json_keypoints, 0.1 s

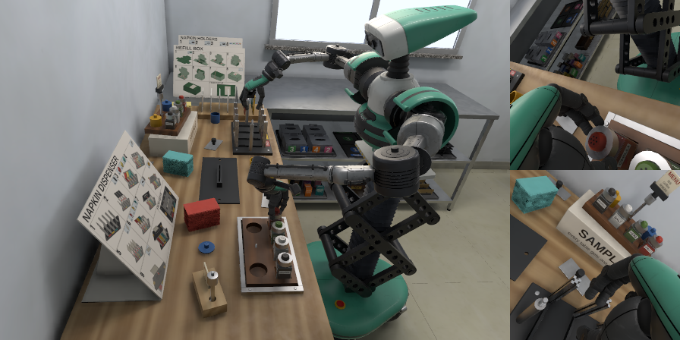R 479 -318 200, 0 0 -100, 100 -1 0, 30, tips 15 24 124, 24 69 126, 6 69 125, -10 40 66, -22 39 59. L 437 236 80, 0 0 -100, 59 81 -1, 36, tips 18 -21 124, 23 -72 126, 5 -71 125, -10 -43 56, -22 -41 51. Base. Camera 611 1064 751, -10 -84 -53, -99 8 7
{"right": {"points": [478.4, -317.9, 320.1, 453.5, -317.6, 200.0, 503.7, -318.1, 200.1], "thumb": [15.3, 24.0, 124.3], "index": [23.6, 69.3, 125.8], "middle": [5.9, 69.1, 124.7], "ring": [-10.1, 40.3, 66.1], "little": [-21.6, 39.2, 59.4]}, "left": {"points": [437.3, 236.8, 200.0, 453.2, 258.8, 79.9, 420.3, 213.7, 80.2], "thumb": [18.4, -20.8, 124.4], "index": [23.4, -72.3, 125.6], "middle": [5.0, -70.9, 125.2], "ring": [-10.0, -43.3, 55.7], "little": [-21.7, -41.4, 50.7]}, "base": [0.0, 0.0, 0.000]}

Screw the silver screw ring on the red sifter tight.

{"right": {"points": [478.4, -317.7, 320.1, 453.4, -317.5, 200.1, 503.7, -318.0, 200.2], "thumb": [15.4, 24.0, 124.3], "ring": [-10.2, 39.7, 65.9], "little": [-20.9, 39.3, 59.0]}, "left": {"points": [437.4, 236.9, 200.0, 457.4, 264.4, 79.8, 416.5, 208.2, 80.2], "thumb": [17.0, -13.2, 124.4], "index": [23.4, -79.9, 125.6], "middle": [5.5, -79.4, 125.2], "ring": [-10.0, -40.8, 58.7], "little": [-21.7, -39.9, 53.7]}}
